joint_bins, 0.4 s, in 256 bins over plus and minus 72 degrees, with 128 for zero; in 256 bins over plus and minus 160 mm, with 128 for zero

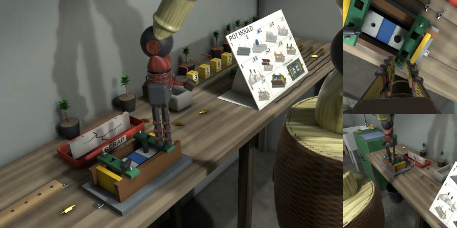R joints -8 8 37 104 0 31 0, 501 70 121, 0 0 -100, 15 -99 0, 26. Torso joints 247. Camera 144 901 693, 32 -81 -49, -94 -33 -7

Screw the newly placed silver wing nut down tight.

128 130 126 129 128 126 128 50 128
